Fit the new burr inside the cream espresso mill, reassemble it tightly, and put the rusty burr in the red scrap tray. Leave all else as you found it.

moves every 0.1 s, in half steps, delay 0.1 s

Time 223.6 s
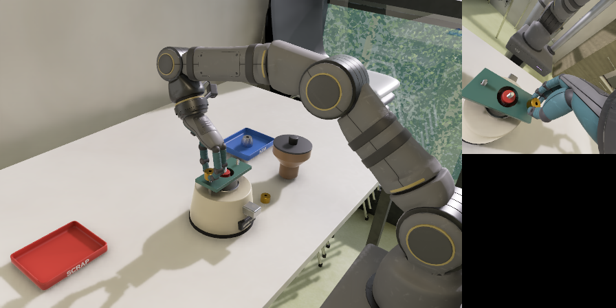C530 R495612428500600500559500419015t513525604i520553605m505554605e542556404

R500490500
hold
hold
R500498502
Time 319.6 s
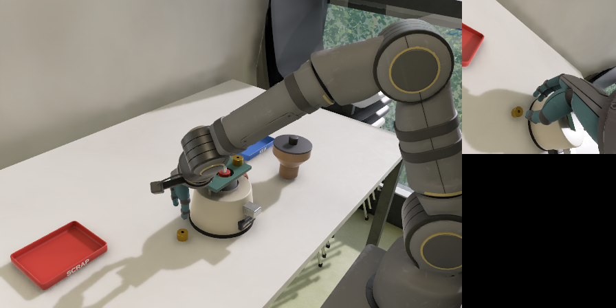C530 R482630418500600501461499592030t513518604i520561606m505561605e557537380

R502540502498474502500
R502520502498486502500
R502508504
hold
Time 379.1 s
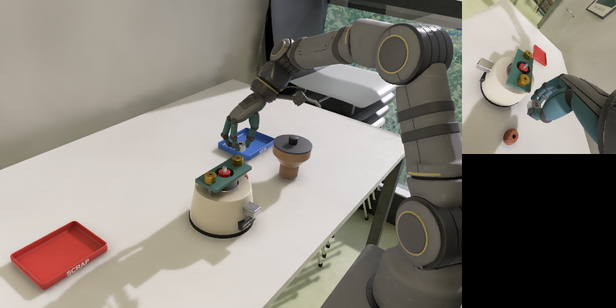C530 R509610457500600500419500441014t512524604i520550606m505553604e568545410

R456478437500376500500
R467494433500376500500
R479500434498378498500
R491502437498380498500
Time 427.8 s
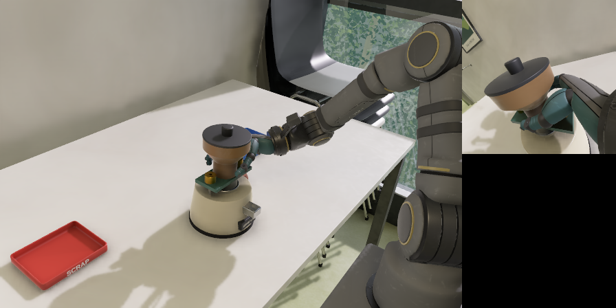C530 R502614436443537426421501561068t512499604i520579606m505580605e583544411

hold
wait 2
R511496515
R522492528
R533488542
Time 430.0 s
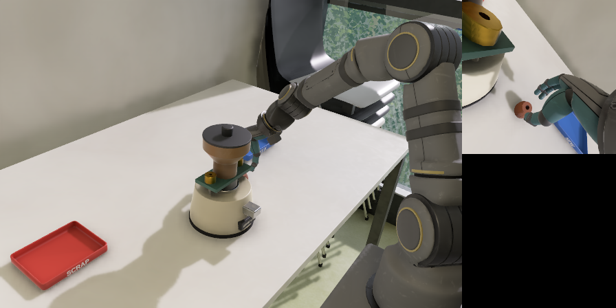C530 R514635472499600499412500548040t513513604i520566606m505566605e574543409

hold
hold
hold
hold
R500516500
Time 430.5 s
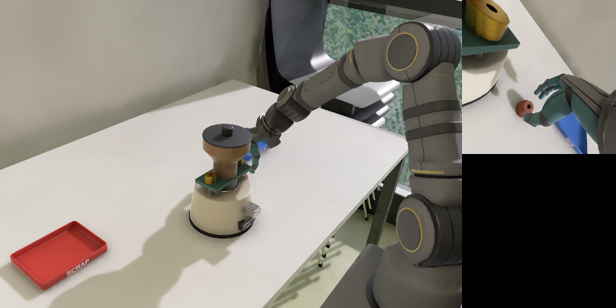C530 R514636472500600500412500548041t513513604i520566606m505567605e574543409

R500532500t500503500i500497500m500497500
R500544500i500498500m500499500
R500544498500500502500t500509499i500495499m500496499
R500530500t500501500i500499500m500499500
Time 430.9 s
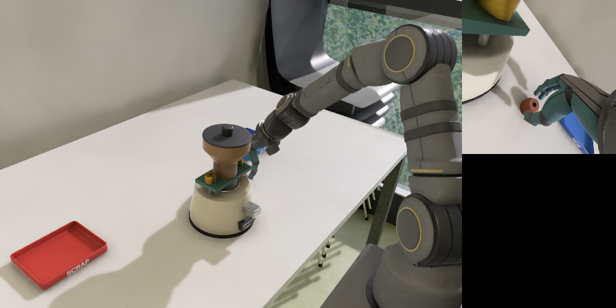C530 R514641472500600500412500548037t513515604i520564606m505565605e574545412

R500514500t500507499i500495499m500496499
Rt500497500i500501500m500500501
R500500500t500501500i500498500m500498500
Rt500497501i500501501m500496501
Ri500501500
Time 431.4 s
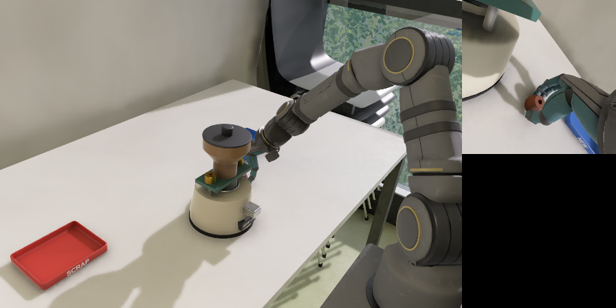C530 R514644472500600500412500548031t513518604i520562605m505563605e575547414

Ri500501500m500495500
Rt500507499i500496499m500498499
Rt501515497i499492499m500496498
Rt501521495i499490498m500493497
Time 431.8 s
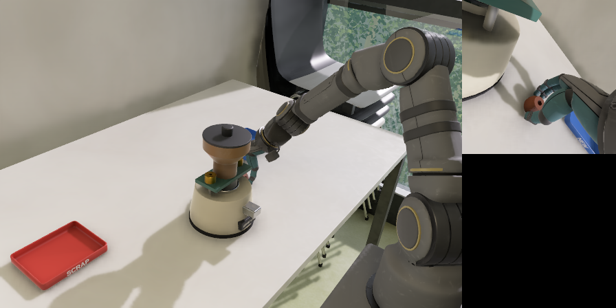C530 R514644472500600500412500548031t513516605i520562605m505559605e575547414

R500492500t501518495
R500484500t501518495i499491498m499489497
R500478500t501512498i499493499m499492498
R500478500
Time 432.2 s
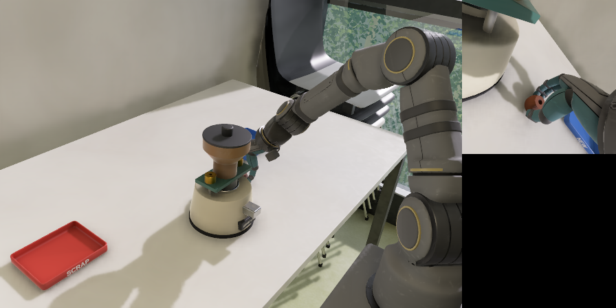C530 R514643471500600500412500547026t513520604i520559605m505560605e575546413

R500482502t501512497
Rt501515496m500492497
Rt501517495i500493498
Rt501519495i499492498m500491497
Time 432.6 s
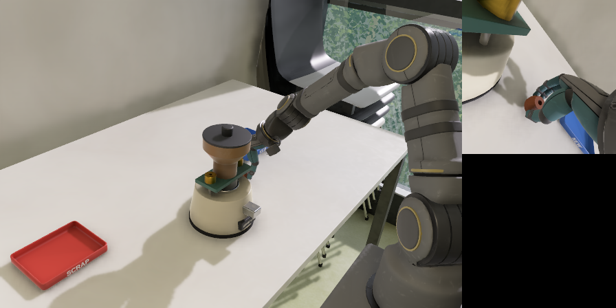C530 R514640472500600500412500548026t513519605i520558605m505559605e574545412

hold
R500496500
R500478500
R500452500
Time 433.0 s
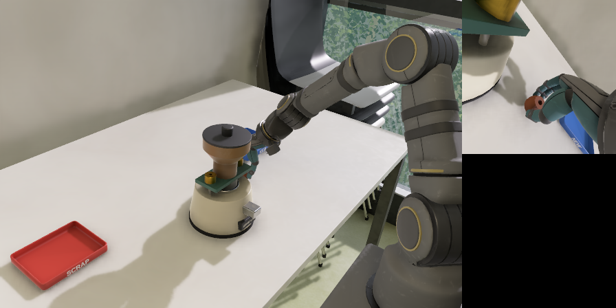C530 R514640472500600500412500548026t513520604i519558605m505559605e574545412

R500414500
R498386500500498500500
R492368495
R487364489
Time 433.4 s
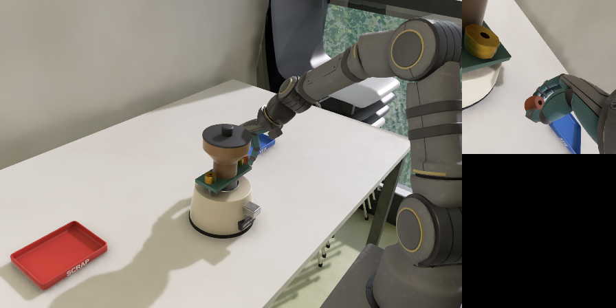C530 R514624472499600500412499547026t513520604i519558605m505559605e574539402

R474368476500498498500
R458376465500496498500
R439392451500496500500
R424408440498496500500
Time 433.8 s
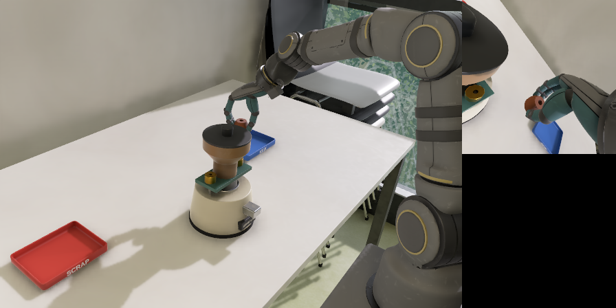C530 R508601467500600500411500546026t513520604i519558605m505559605e574535393

R411432427498496500500
R401452421500496500500
R396472416500496500500
R394484414500496502500
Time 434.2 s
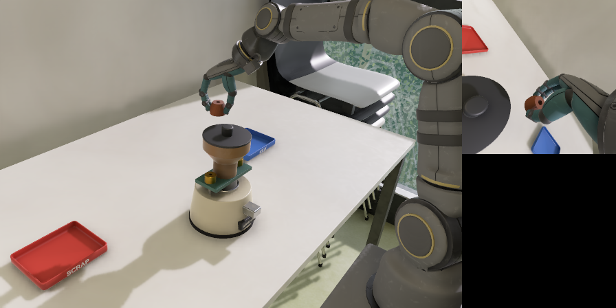C530 R495590456500600500410500544026t513520604i519558605m505559605e572535390

R394494414500496502500
R394498412500496502500
R394500412500496500500
R394500412500496500500
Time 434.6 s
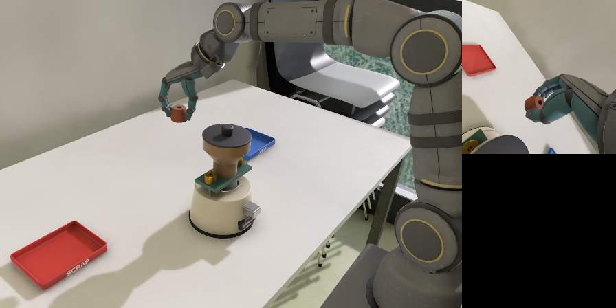C530 R476589440500600500409500542026t513520604i519558605m505559605e566536389

R394498414500496500500
R394500414t500518495i500491498
R396508414500496502500
R396518414500496502500
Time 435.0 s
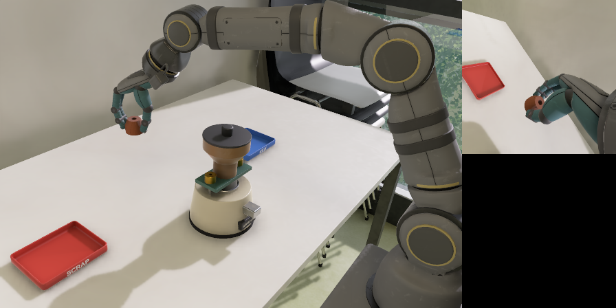C530 R455589423500600500408501540026t512520604i520558605m505559605e552541390

R400534417500496502500
R405552423500496500500
R417576432500496500500
R430596443500496502500
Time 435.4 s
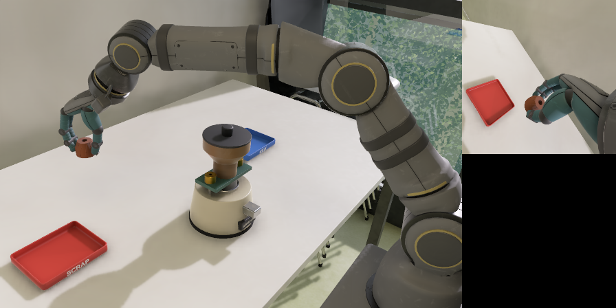C530 R439594409500600500407500538026t512520604i521558605m505559605e541549388

R449612458500496502500
R466624471500496502500
R481630485
R491628491
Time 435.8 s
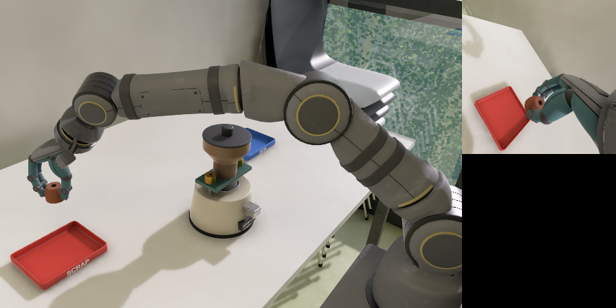C530 R428613401500600500406500535026t512520604i521558605m505559605e531558386

R496604498500498500500
R500574500t503518495i498492498
R502542500
R502520502
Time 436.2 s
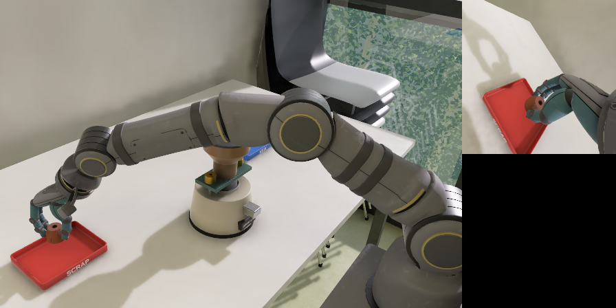C530 R426634399500600500406500534026t512520604i520558605m505559605e527565385

R502508502
hold
hold
hold
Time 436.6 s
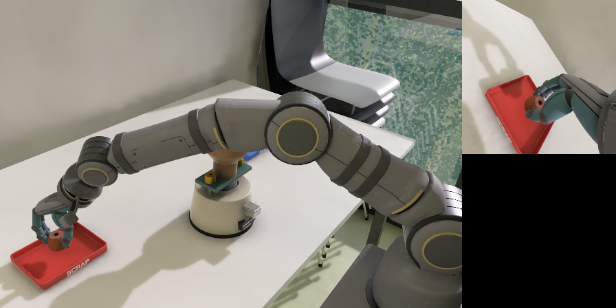C530 R427636399500600500406500534026t513520604i520558605m505559605e527565385

hold
hold
hold
R504496502
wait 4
R502516502
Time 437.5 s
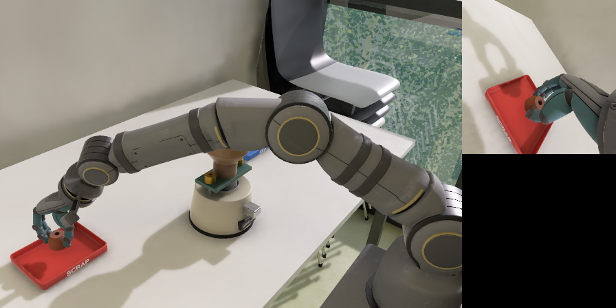C530 R427636400500600500406500534026t513520604i520558605m505559605e527565385

R502534502
R502542502
R500534500t501514497i499493498m500493498
R500520500t500505499i500498499m500498499
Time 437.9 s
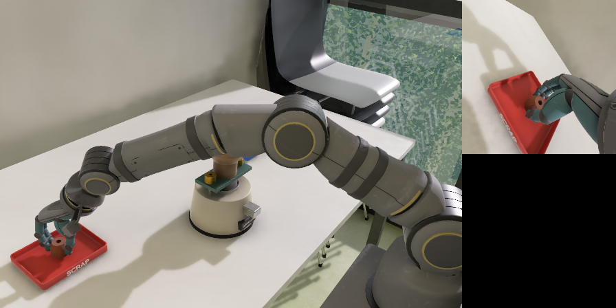C530 R427642400500600500406500534026t513520604i520558605m505559605e525567385

Rt500499500i500501500m500501500
Rt500499500
Rt500498500i500502500m500502500
Rt500498500i500503500m500503500
R502500502t500495500i500506500m500506500
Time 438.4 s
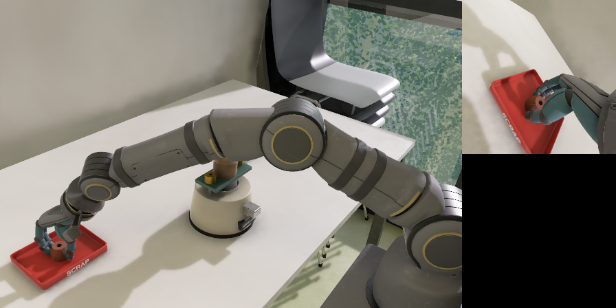C530 R427643400500600500406500534031t512517605i520560605m505561605e525568385

Rt500495500i500506500
hold
hold
hold
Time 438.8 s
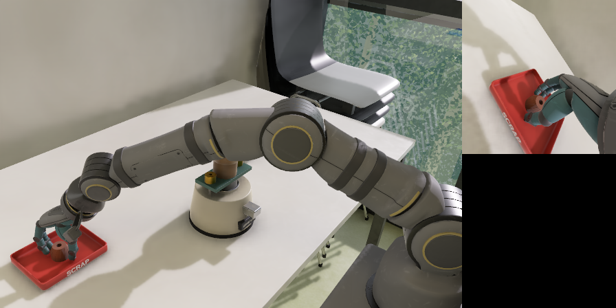C530 R427643400500600500406500534041t512512605i520566605m505566605e525568385

hold
R502478500
R502458500
R502434502e515476509
R502422502
